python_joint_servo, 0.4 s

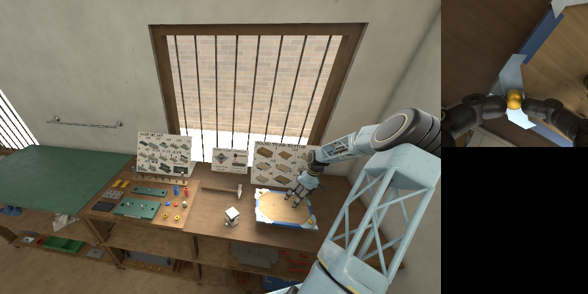R joints 61 45 29 100 -28 45 -120, 579 -430 83, -2 3 -100, -21 98 3, 16, tips 0 -21 158, 30 96 176, 0 18 160, -30 96 176. Torso joints 480. Base. Head -12 33. Camera 27 184 871, 82 -18 -55, -21 -98 0
arm.servo_j([1.068, 0.778, 0.514, 1.746, -0.491, 0.785, -2.095])
arm.gripper.move(0.016)
arm.move_thumb(0.000, -0.021, 0.158)
arm.move_index(0.030, 0.096, 0.176)
arm.move_middle(0.000, 0.018, 0.160)
arm.move_ring(-0.030, 0.096, 0.176)
torso.move(0.480)
base.move(0.000, 0.000, 0.000)
head.move(-0.212, 0.584)

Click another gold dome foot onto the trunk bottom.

arm.servo_j([1.061, 0.786, 0.507, 1.747, -0.497, 0.775, -2.088])
arm.gripper.move(0.001)
arm.move_thumb(0.000, -0.005, 0.149)
arm.move_middle(0.000, -0.008, 0.143)
